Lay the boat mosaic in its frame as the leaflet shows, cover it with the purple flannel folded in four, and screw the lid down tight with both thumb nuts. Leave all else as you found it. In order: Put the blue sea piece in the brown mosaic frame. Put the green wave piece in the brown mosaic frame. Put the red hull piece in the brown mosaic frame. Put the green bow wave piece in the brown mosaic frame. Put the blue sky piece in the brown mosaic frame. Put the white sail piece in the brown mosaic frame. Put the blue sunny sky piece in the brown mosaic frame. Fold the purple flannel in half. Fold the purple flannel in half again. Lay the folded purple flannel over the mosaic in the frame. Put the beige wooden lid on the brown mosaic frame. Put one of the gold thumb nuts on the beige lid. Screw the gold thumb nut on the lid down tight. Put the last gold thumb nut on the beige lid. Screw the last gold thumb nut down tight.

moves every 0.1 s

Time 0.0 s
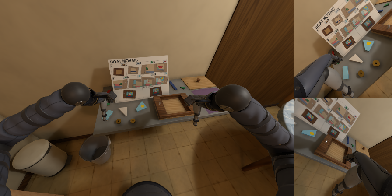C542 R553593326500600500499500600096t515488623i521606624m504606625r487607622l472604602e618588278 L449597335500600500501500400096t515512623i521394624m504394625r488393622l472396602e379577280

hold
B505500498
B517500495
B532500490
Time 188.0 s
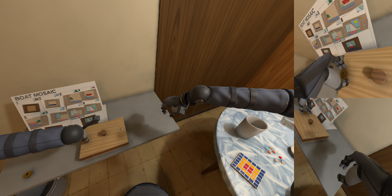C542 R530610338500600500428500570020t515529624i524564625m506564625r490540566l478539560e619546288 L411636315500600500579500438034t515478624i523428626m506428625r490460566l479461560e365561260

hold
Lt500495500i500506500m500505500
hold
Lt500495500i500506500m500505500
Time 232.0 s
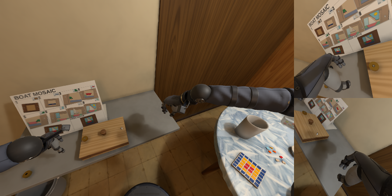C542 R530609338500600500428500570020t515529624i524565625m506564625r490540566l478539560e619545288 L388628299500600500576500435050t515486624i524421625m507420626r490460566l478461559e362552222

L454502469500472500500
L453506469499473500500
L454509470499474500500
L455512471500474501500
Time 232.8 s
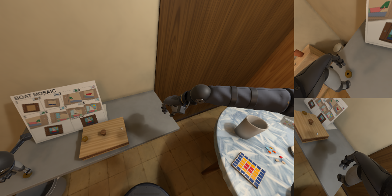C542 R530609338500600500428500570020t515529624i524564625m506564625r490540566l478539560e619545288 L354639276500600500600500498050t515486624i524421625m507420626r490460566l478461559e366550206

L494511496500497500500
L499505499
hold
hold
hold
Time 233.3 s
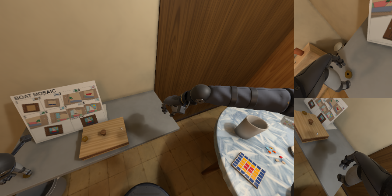C542 R530609338500600500428500570020t515529624i524564625m506564625r490540566l478539560e619545288 L353641275500600500600500500050t515486624i524421625m507420626r490460566l478461559e365550208

L500505500t500494500i499505500m500506500
L500510500
L500514500499499500500t500494500i500505500m500506500
L500515500t500496500i500505500m500506500
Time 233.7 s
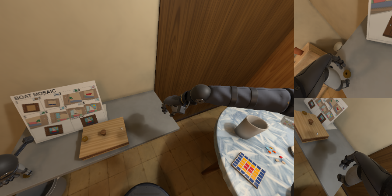C542 R530609338500600500428500570020t515529624i524565625m506564625r490540566l478539560e619545288 L353645275500600500600500500039t515480624i523425625m507426626r490460566l478461559e364551211

L500510500500500500500t500497500i500505500m500506500
L500504500t499497500i500505500m500506500
Lt499496500i500505500m500506500
Lt500496500i500505500m500506500
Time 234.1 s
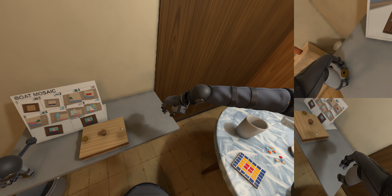C542 R530609338500600500428500570020t515529624i524564625m506564625r490540566l478539560e619545288 L353648275500600500600500500029t515476624i524431625m507433626r490460566l478461559e364551213

Lt500496500i500505500m500506499
Lt500501500i500505500m500501499
Li500505500
Lt500498500i500501500m500501500
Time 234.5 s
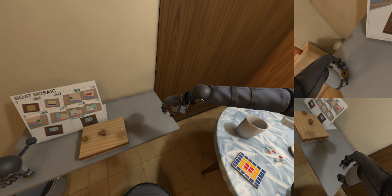C542 R530609338500600500428500570020t515529624i524564625m506564625r490540566l478539560e619545288 L353648275500600500600500500025t515476625i524436626m507436626r490460566l478461559e364551213

Lt501492498i500501499m500504499
Lt501487497i499503498m499506498r500500497l501500497
Lt501490498i499503499m499505498
Lt500491498i499504499r500500497
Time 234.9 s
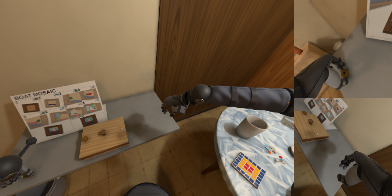C542 R530609338500600500428500570020t515529624i524564625m506564625r490540566l478539560e619545288 L353648275500600500600500500022t515474624i524436625m506436625r490460563l479461557e364551213

L500499500t500491498m500506498r500500497l501500498
L500492500t500490498l500500498
L500483500r500500497l500500498
L501471500r500500497l500500498
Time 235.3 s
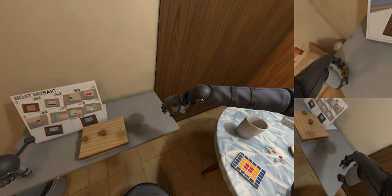C542 R530609338500600500428500570020t515529624i524565625m506564625r490540566l478539560e619545288 L353646275500600500600500500022t515474624i523437625m506437625r490460561l479461555e365551210

L502461501500501500500t500489498i500505499l500499498e508496476
L508461506500503500500t500488497m500507497r500499497l500499498e507500483
L517469514500506500500t500487497i499506498l500499498
L529482525500511500500
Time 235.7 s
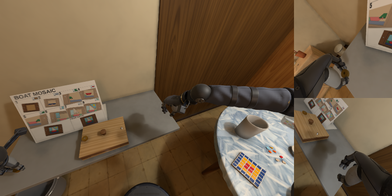C542 R530608338500600500428500570020t515529624i524564625m506564625r490540566l478539560e619545288 L357628279500600500600500496022t515474624i524437625m506437625r490459557l478459552e367549204

L539492536500514500500r499499499l500499499
L544498540500516500500i499505499
L545500541500517500500
L546500540500517500500r500498499
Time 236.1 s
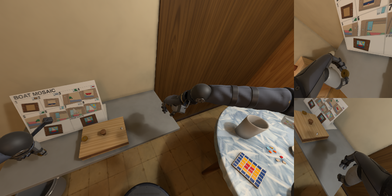C542 R530608338500600500428500570020t515529624i524564625m506564625r490540566l478539560e619545288 L375626295500600500596500472022t515474624i523437625m506437625r490458556l478459551e362552221

L547500539500517500500
L547500539500517499500e500507556
L548500538500517499500e504506557
L550500533500517500500e508506554
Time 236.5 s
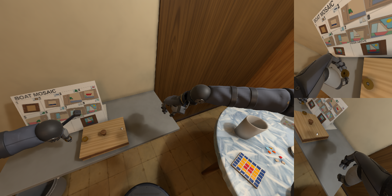C542 R530610338500600500428500570020t515529624i524564625m506564625r490540566l478539560e619545288 L396627312500600500586500448022t515474624i523437625m506437625r490457556l478458551e362557245

L552500527501517500500e511507550
L556500520501517499500e516507549
L559499516500518500500e519506550
L560499514500518500500
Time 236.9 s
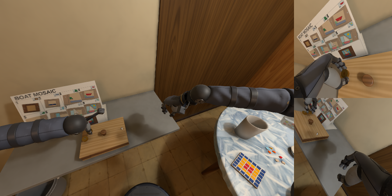C542 R530609338500600500428500570020t515529624i524564625m506564625r490540566l478539560e619545288 L421627322499600500569500427022t515474624i523437625m506437625r490457556l478458551e368559268

L559500514500518499500
L559500514500518499500
L558500514500518500500e534504543
L552503512500515500500e532502537
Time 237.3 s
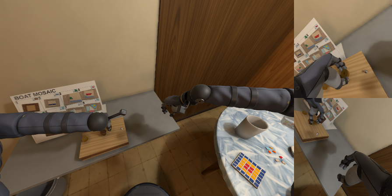C542 R530609338500600500428500570020t515529624i524564625m506564625r490540566l478539560e619545288 L447627329499600500546500411022t515474624i523437625m506437625r490457556l478458551e382563288

L542506510500512499500
L526508506501508499500
L511508502501504499500
L503505500
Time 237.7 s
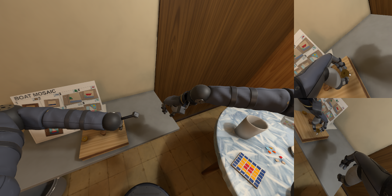C542 R530610338500600500428500570020t515529624i524564625m506564625r490540566l478539560e619545288 L459631332500600500535500406022t515474624i523437625m506437625r490457556l478458551e390565296

hold
L500500500500500500500
hold
hold
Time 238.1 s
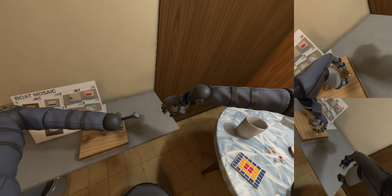C542 R530610338500600500428500570020t515529624i524564625m506564625r490540566l478539560e619545288 L460631332500600500534500406022t515474624i523437625m506437625r490457556l478458551e390566296

L500501500
L500502500
L501503500
L501504500
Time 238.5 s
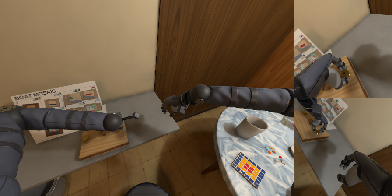C542 R530610338500600500428500570020t515529624i524564625m506564625r490540566l478539560e619545288 L460632332500600500535500406022t515474624i523437625m506437625r490457556l478458551e390566296

L500504500
L499503499
hold
hold
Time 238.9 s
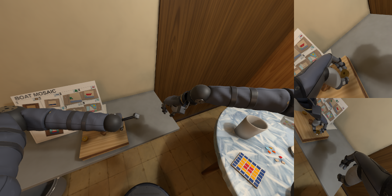C542 R530610338500600500428500570020t515529624i524564625m506564625r490540566l478539560e619545288 L460633332500600501535501406022t515474624i523437625m506437625r490457556l478458551e390567297

hold
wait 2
L500501500
L500501499
L499501499
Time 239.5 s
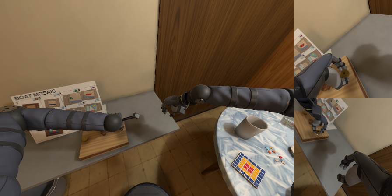C542 R530610338500600500428500570020t515529624i524565625m506564625r490540566l478539560e619545288 L460632332500600500535500406022t515474624i523437625m506437625r490457556l478458551e390566296

L498499499
L499500499
L500500500
L500499501
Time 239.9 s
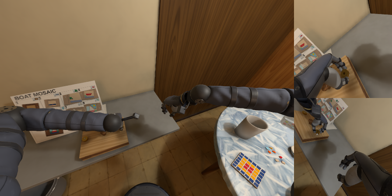C542 R530610338500600500428500570020t515529624i524564625m506564625r490540566l478539560e619545288 L460632332500600500535500406022t515474624i523437625m506437625r490457556l478458551e390566296

L500499502
L501501502
L501502500
L500502499
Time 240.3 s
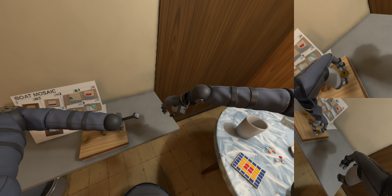C542 R530610338500600500428500570020t515529624i524564625m506564625r490540566l478539560e619545288 L460633332500600500535500406022t515474624i523437625m506437625r490457556l478458551e390567296

L500502500
L501502501
L501502500
L500502500
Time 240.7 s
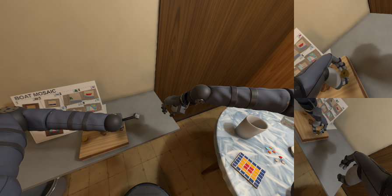C542 R530610338500600500428500570020t515529624i524564625m506564625r490540566l478539560e619545288 L460634332500600500535500406022t514474624i523437625m506437625r490457556l478458551e391567296

L500502500
hold
L500502500
L500502500499500500500
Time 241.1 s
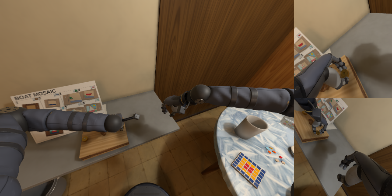C542 R530610338500600500428500570020t515529624i524564625m506564625r490540566l478539560e619545288 L460635332500600500534500406022t514474624i523437625m506437625r490457556l478458551e391568296

L500502500
L500502500
L500502500
L501501500
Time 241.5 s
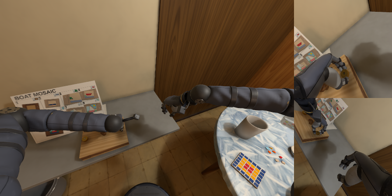C542 R530610338500600500428500570020t515529624i524564625m506564625r490540566l478539560e619545288 L460635332500600499534499406022t514474624i523437625m506437625r490457556l478458551e391568296

L501502500
L500503500
hold
L500503500
hold
L499503499
L499502499
L500502499499500501500
L500500500500500500500
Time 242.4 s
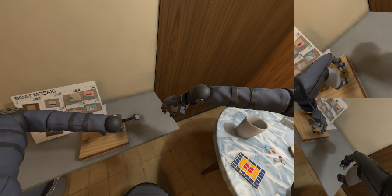C542 R530610338500600500428500570020t515529624i524564625m506564625r490540566l478539560e619545288 L460636332500600499534500406022t514474624i523438625m506437625r490457556l478458551e391568296

hold
hold
hold
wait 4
L500501500500510500500
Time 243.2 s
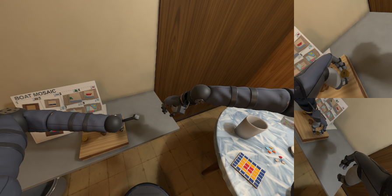C542 R530610338500600500428500570020t515529624i524564625m506564625r490540566l478539560e619545288 L460636332500600500534500406022t514474624i523438625m506437625r490457556l478458551e390568296

L500501500500522500500
L500500500500535500500e477486480
L500500500500545500500
L500501499500549499500
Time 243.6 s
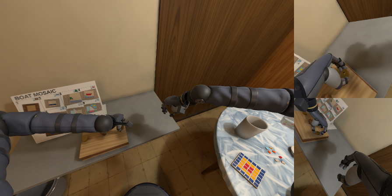C542 R530610338500600500428500570020t515529624i524564625m506564625r490540566l478539560e619545288 L460636332499600499486499401022t515474624i523437625m506437625r490457556l478458551e381563288

L500501499500549499500e483479481
L500501499500542499500
L500500500500533499500
L500501499500529499500e507471507
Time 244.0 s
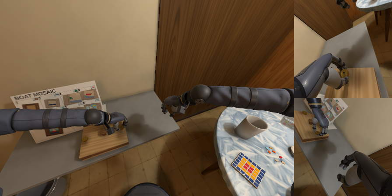C542 R530610338500600500428500570020t515529624i524565625m506564625r490540566l478539560e619545288 L460636332499600499434499424022t515474624i523437625m506437625r490457556l478458551e377554283

L500501499500527499500
L500500501500523500500
L500500501500520500500e504495505
L500500501501519500500e495517497
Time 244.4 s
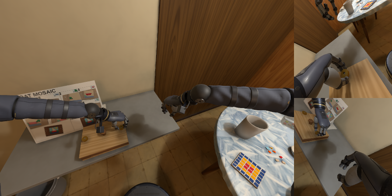C542 R530609338500600500428500570020t515529624i524564625m506564625r490540566l478539560e619545288 L460636332499600500410499457022t516474624i523437625m506437625r490457556l478458551e381545288

L500501501500520500500
L500500501500523500500e496527498
L500500501500532500500e500539499
L499500501500542500500
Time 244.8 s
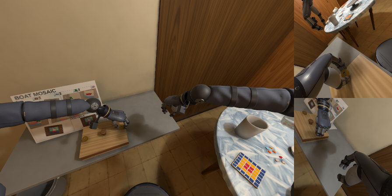C542 R530610338500600500428500570020t515529624i524564625m506564625r490540566l478539560e619545288 L460636332499600500400499494022t516474624i523437625m506437625r490457556l478458551e380558287

L499501501500548499500
L500501501500550500500t497488497
L500501501500551500500
L500501501500552500500e537504530
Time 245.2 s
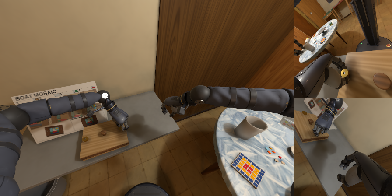C542 R530610338500600500428500570020t515529624i524564625m506564625r490540566l478539560e619545288 L460636332501600500422500563022t516473624i524437625m506437625r490457556l478458551e391565297

L500500501500551501500
L500500501500550501500e536497524
L500501501500541501500
L500500502500529501500e523494513
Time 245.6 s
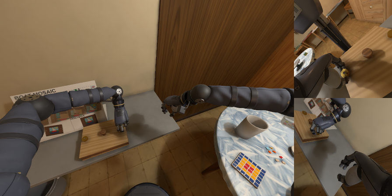C542 R530609338500600500428500570020t515529624i524564625m506564625r490540566l478539560e619545288 L460635332501600500482500598022t516473624i524437625m506437625r490457556l478458551e405563307

L500500502500516501500
L500501501501506501500
hold
hold
